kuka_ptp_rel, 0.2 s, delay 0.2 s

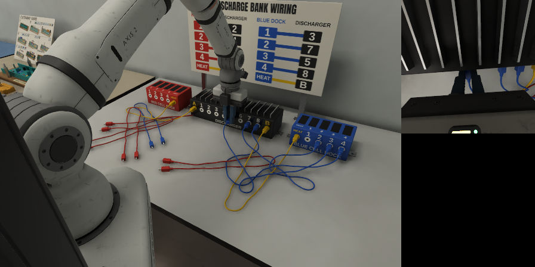R joints 45 56 85 0 40 1, 497 -429 811, -1 1 -100, -71 -70 0, 12. Torso joints 533. Base. Camera -309 -173 1316, 82 -15 -56, -21 -98 -4

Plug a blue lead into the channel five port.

PTP_REL {A1 -0.02, A2 0.34, A3 -0.83, A4 -0.01, A5 0.48, A6 0.03}
GRIP(0.0)
